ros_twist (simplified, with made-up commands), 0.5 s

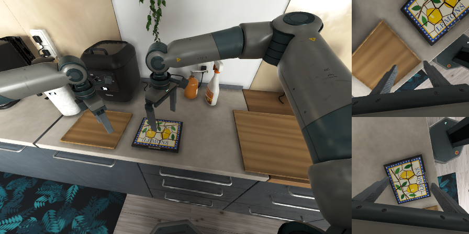R 545 2 155, 0 0 -100, -78 62 0, 128. L 560 264 122, 0 0 -100, -76 -65 0, 80. Base. Head -6 46. Camera 136 -7 585, 69 -7 -72, -10 -99 0

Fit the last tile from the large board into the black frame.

right_twist: {linear: {x: 0.000, y: -0.001, z: 0.005}, angular: {x: 0.00, y: 0.00, z: 0.00}}
right_gripper: {position: 0.128}
left_twist: {linear: {x: 0.000, y: 0.000, z: 0.000}, angular: {x: 0.00, y: 0.00, z: 0.00}}
left_gripper: {position: 0.080}
cmd_vel: {linear: {x: 0.000, y: 0.000}, angular: {z: 0.000}}
head: {pan: 0.00, tilt: 0.00}
